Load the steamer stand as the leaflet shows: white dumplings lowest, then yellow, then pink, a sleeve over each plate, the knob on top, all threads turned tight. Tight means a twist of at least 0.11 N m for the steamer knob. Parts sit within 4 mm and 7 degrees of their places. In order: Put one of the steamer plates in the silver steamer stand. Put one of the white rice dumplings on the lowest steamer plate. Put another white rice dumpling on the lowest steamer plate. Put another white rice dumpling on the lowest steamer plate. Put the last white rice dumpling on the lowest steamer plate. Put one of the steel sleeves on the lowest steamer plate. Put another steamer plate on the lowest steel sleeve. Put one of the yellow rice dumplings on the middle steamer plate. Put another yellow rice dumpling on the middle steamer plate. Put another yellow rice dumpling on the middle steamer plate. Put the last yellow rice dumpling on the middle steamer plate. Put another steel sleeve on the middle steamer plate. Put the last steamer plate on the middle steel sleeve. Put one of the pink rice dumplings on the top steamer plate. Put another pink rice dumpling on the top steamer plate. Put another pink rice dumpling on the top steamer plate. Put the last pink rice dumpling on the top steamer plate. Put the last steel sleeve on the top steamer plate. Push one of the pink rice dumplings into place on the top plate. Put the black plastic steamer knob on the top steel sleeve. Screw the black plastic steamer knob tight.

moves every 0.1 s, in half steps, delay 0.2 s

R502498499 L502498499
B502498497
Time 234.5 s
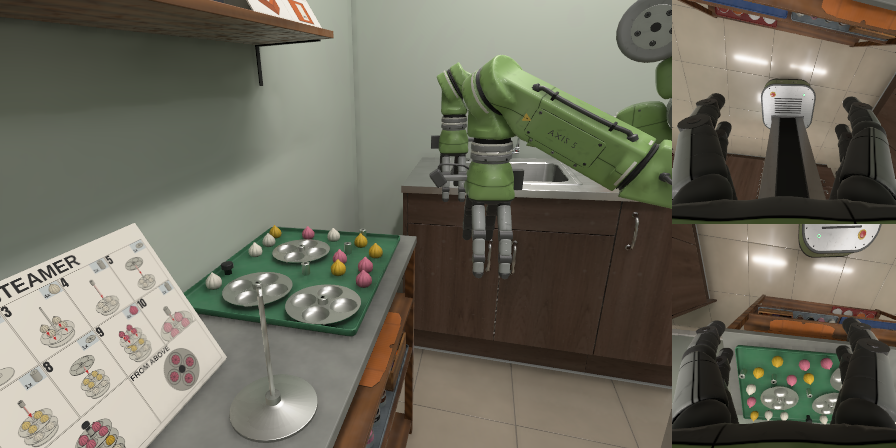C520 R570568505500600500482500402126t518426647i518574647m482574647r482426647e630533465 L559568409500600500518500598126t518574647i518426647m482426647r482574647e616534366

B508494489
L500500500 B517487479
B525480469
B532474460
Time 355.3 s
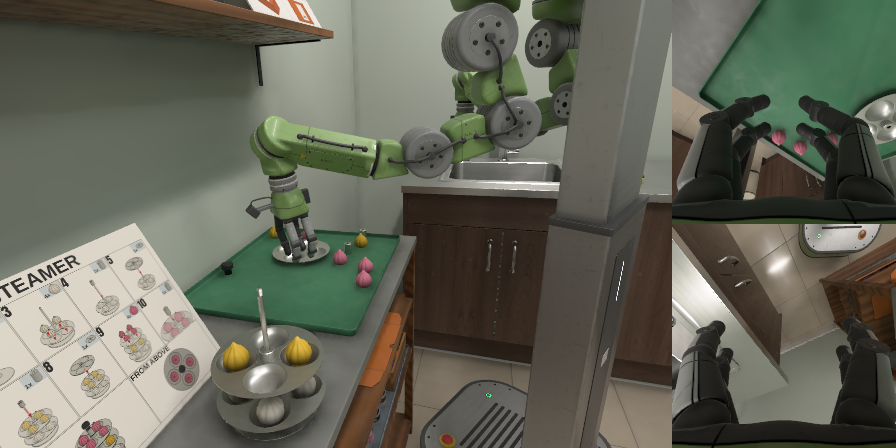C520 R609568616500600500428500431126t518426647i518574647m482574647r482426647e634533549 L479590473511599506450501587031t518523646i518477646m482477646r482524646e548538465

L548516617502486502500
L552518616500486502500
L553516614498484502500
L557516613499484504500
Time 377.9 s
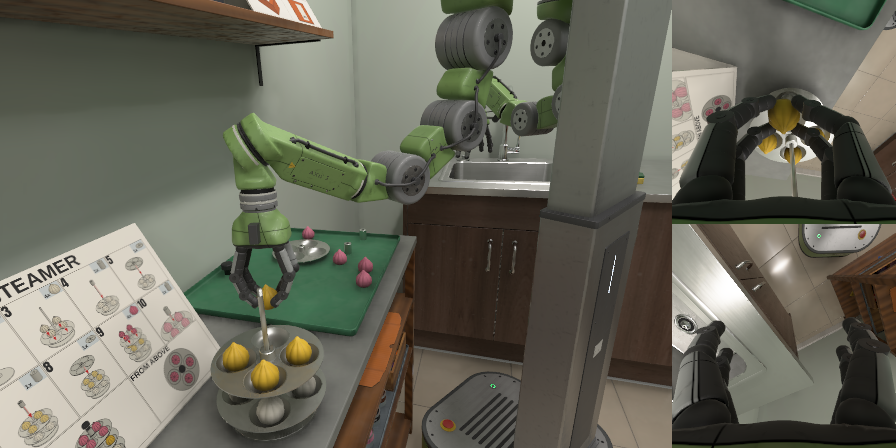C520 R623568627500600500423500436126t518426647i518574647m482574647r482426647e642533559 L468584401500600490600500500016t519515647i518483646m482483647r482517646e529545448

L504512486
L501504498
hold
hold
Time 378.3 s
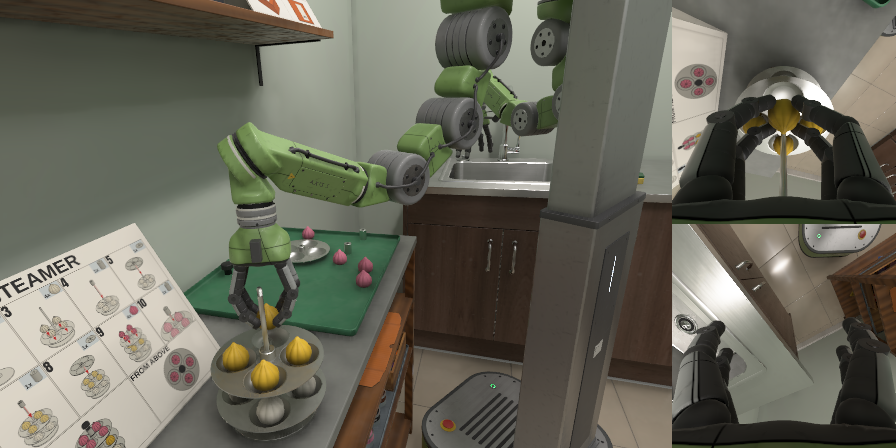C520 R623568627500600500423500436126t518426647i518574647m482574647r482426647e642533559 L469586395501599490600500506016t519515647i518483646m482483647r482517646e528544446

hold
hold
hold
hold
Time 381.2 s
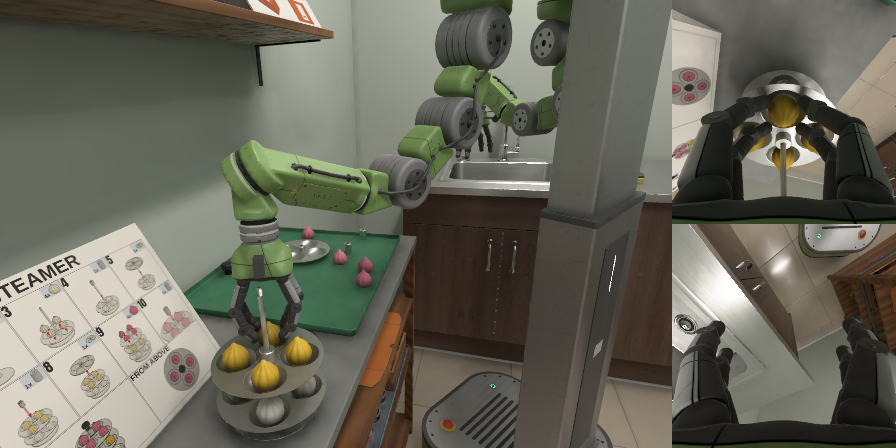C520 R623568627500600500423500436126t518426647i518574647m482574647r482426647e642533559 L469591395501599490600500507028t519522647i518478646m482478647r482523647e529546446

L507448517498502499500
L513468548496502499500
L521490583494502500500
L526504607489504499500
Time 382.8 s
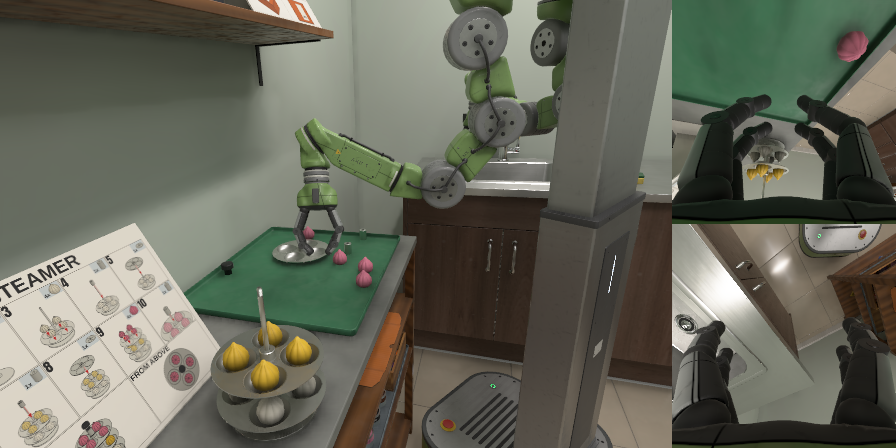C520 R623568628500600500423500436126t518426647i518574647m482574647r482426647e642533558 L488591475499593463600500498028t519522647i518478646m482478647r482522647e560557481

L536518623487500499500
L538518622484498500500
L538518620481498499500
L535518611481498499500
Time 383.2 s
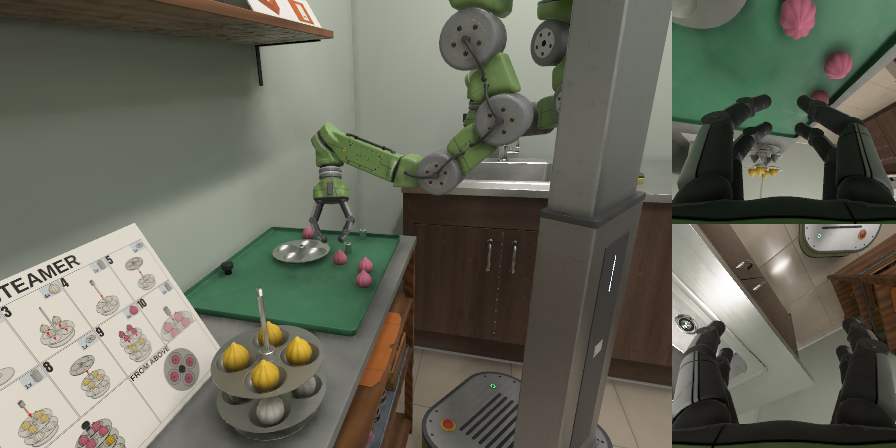C520 R623568627500600500423500436126t518426647i518574647m482574647r482426647e642533558 L496595505499588452600500499028t519522647i518478646m482478647r482522647e557548489

L532522593482496501500
L521522559488496501500
L511520526
L506514507500500500500
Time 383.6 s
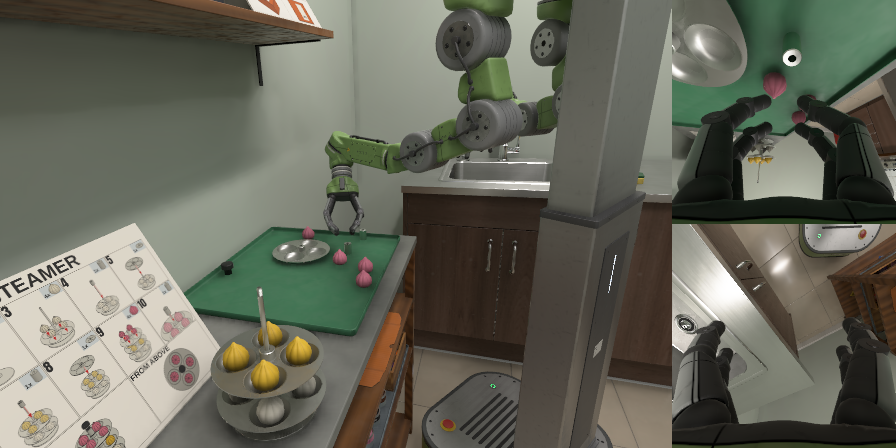C520 R623568628500600500423500436126t518426647i518574647m482574647r482426647e642533558 L502599524500580440600500500028t519522647i518478646m482478647r482522647e551541503

hold
R501498496 L499498498502500499500
hold
L500500500
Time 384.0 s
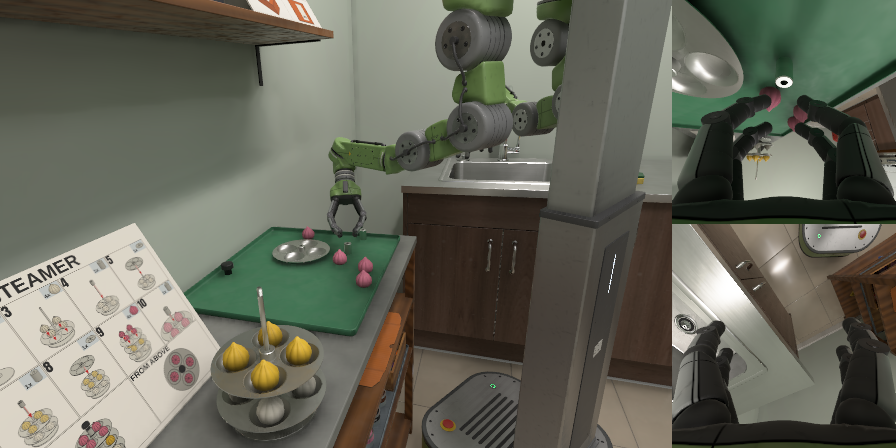C520 R623568627500600500423500436126t518426647i518574647m482574647r482426647e643533558 L503601526500580440600500501028t519522647i518478646m482478647r482522647e551542504

hold
hold
hold
hold
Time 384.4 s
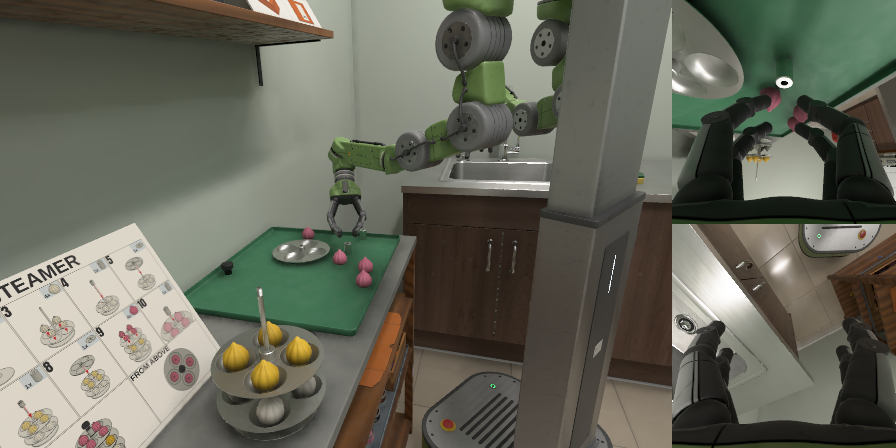C520 R623568627500600500423500436126t518426647i518574647m482574647r482426647e642533558 L503601526500580440600500501028t519522647i518478646m482478647r482522647e551542504

hold
hold
L499500498
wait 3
L501520498t500502500i500498500m500498500r500502500
L501540498
L499542498e497524503
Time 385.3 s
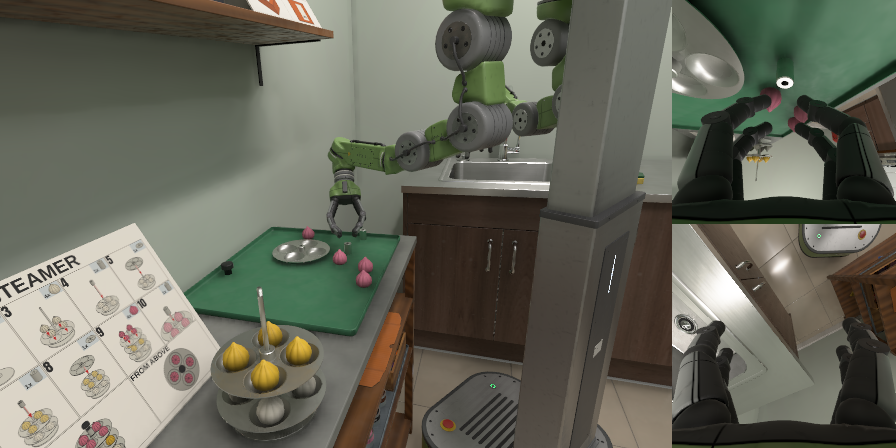C520 R623568627500600500423500436126t518426647i518574647m482574647r482426647e642533558 L503602526500580440600500501028t519522647i518478646m482478647r482522647e550544504

L499532498
L502518499
hold
hold
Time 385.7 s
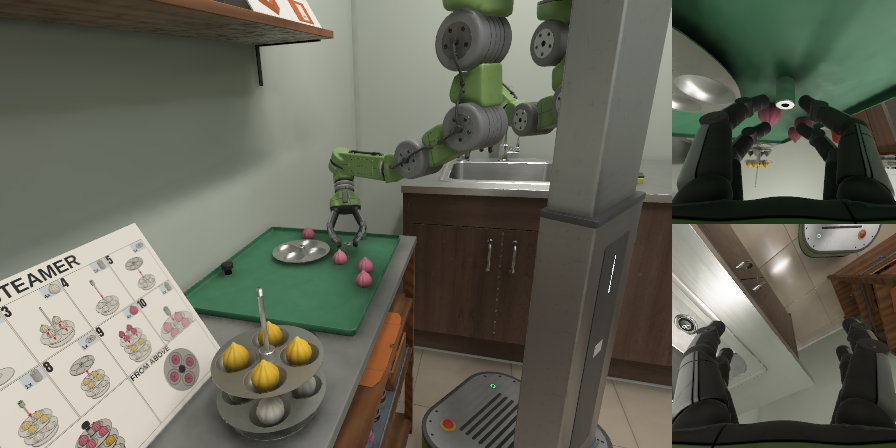C520 R623568628500600500423500436126t518426647i518574647m482574647r482426647e642533558 L503610526501580439600500501032t519524647i518476646m482476647r482524647e550548504

hold
hold
hold
hold
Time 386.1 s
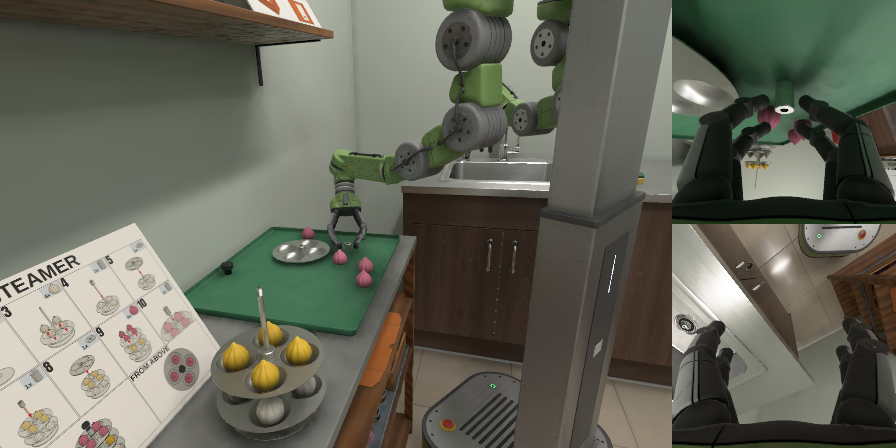C520 R623568627500600500423500436126t518426647i518574647m482574647r482426647e642533558 L503611526500580440600500501032t519524647i518476646m482476647r482524647e550548504

Lt500495500i500505500m500506500r500494500
Li500511500
Lt500495500i500510500m500506500r500494500
Lt500495500i500505500m500506500r500494500
Lt500498499m500502499r500497499
Lt500492497i500510496m500510496r500489496
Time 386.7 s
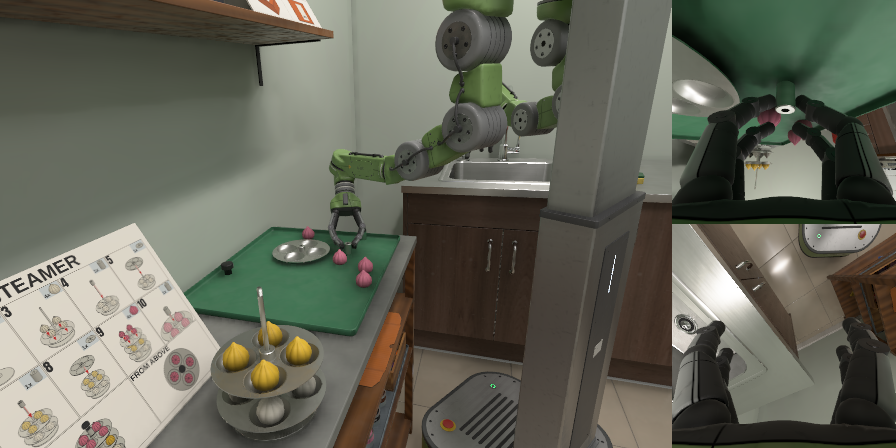C520 R623568627500600500423500436126t518426647i518574647m482574647r482426647e642533558 L503611526500580440600500501020t519519647i518484647m482483647r482517647e550548504

Lt500487494i500520491m500518491r500482491
Lt500483492i500525487m500522489r500478489
L499486498i500524489m500515493r500485492
L499462498t500483493i500524489m500513494r500487494
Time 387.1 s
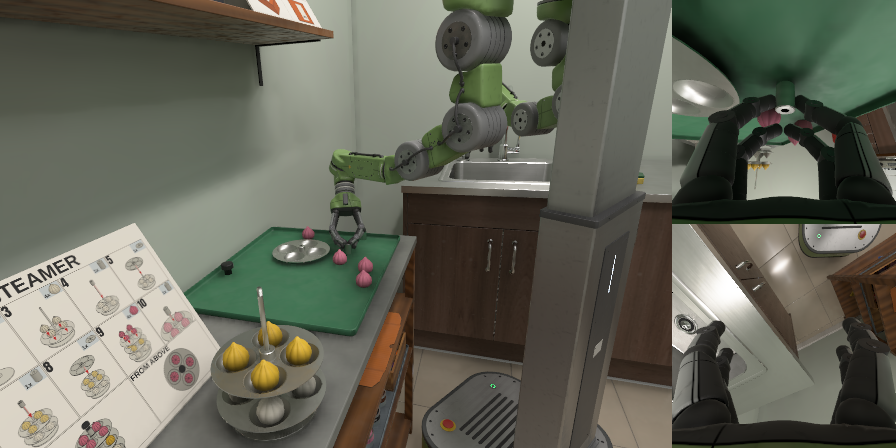C520 R623568627500600500423500436126t518426647i518574647m482574647r482426647e642533558 L503611526500580440600500501016t519517646i518485646m482494642r482505642e550548504

L501444496
L500438492
L490442472
L476454442499502498500
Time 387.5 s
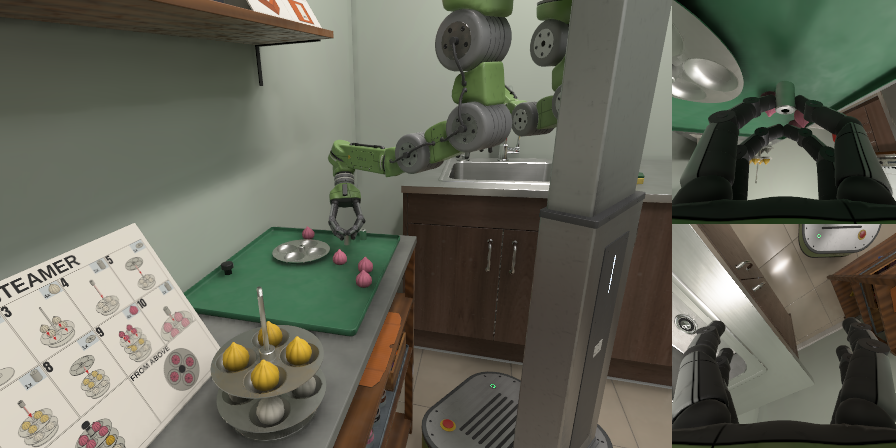C520 R623568627500600500423500436126t518426647i518574647m482574647r482426647e642533558 L503600526500580440600500501016t519517646i518485646m482494642r482505642e551541503

L464462417
L457466400498500501500
L456468388498498501500e508494456
L458468385e508494460
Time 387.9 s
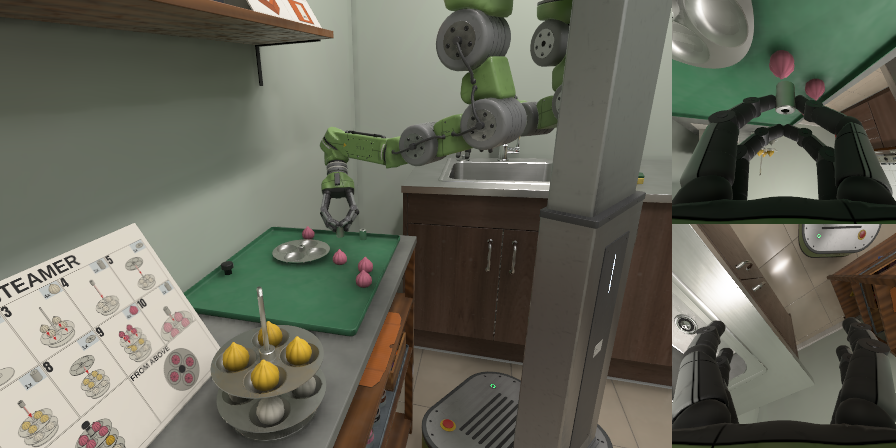C520 R623568627500600500423500436126t518426647i518574647m482574647r482426647e642533558 L495591509500580440600500500016t519517646i518485646m482494642r482505642e553538495

L460468387498498501500e507498465
L461468384e504502470
L463466384e503500472
L467464383
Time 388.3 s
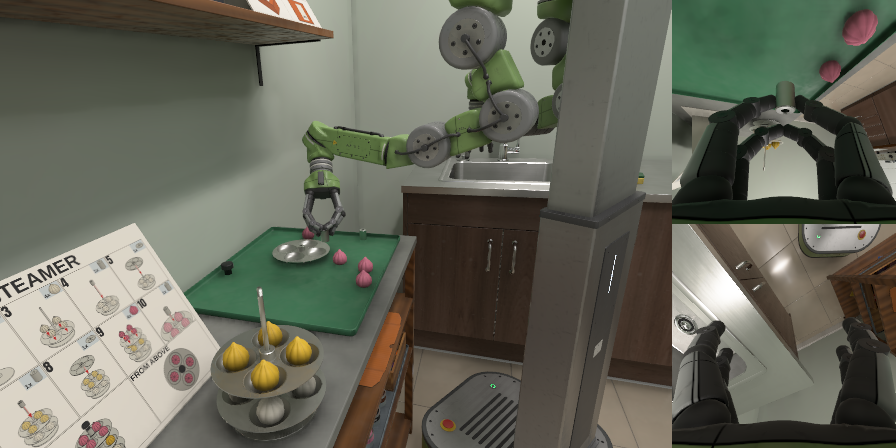C520 R623568627500600500423500436126t518426647i518574647m482574647r482426647e642533558 L486584484501580440600499501016t519517646i518485646m482494642r482505642e554537486

L471464381
L474464385498502501500
L477460382498506501500
L479460381499506502500
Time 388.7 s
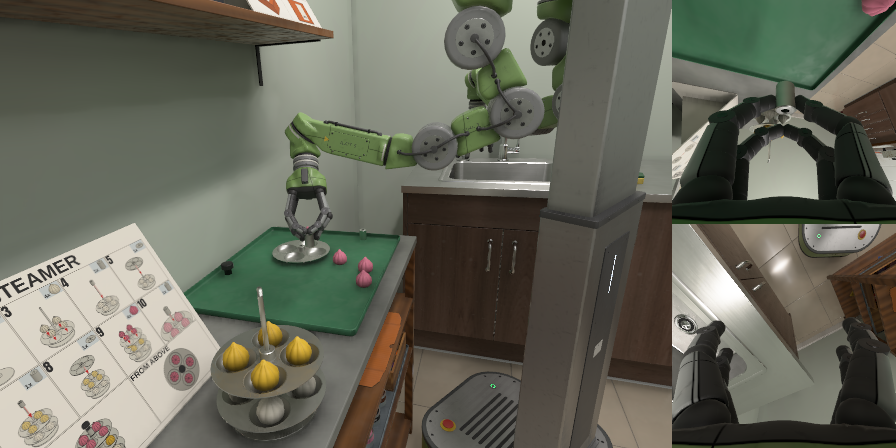C520 R623568627500600500423500436126t518426647i518574647m482574647r482426647e642533558 L480576458501580440600499501016t519517646i518485646m482494642r482505642e554537481

L482460383499506502500
L484458382498508501500
L486460382498508501500
L487460379498508501500
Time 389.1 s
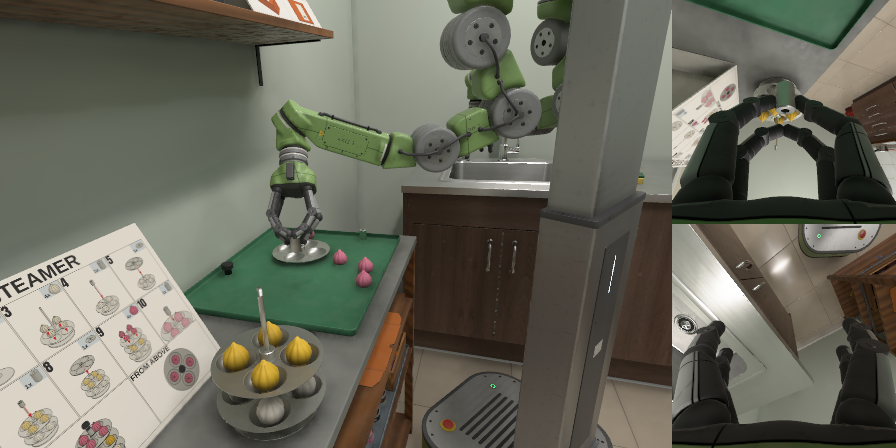C520 R623568627500600500423500436126t518426647i518574647m482574647r482426647e642533558 L476568433498580440600499496016t519517646i518485646m482494642r482505642e551536476

L487460379499510502500
L487458379499510502500
L489460380498510501500
L489464380500510500500
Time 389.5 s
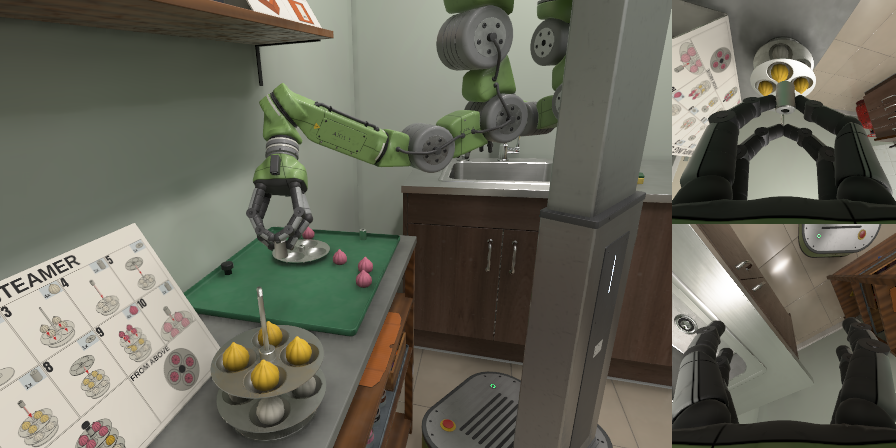C520 R623568627500600500423500436126t518426647i518574647m482574647r482426647e642533558 L472559406494580440599500490016t519517646i518485646m482494642r482505642e544534468

L491474393501510502500
L492486411499508502500
L495502439
L498514471
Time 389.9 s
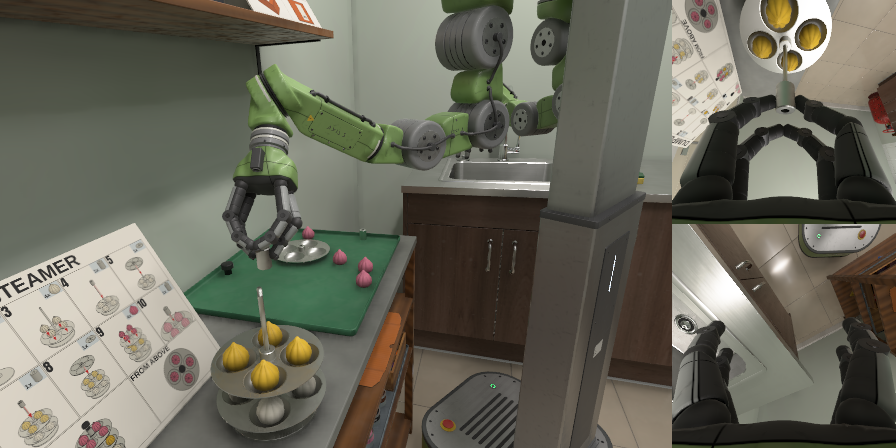C520 R623568627500600500423500436126t518426647i518574647m482574647r482426647e642533558 L470554381491580441599499483016t519517646i518485646m482494642r482505642e538531458

L500516494499502502500
L500506500
hold
hold
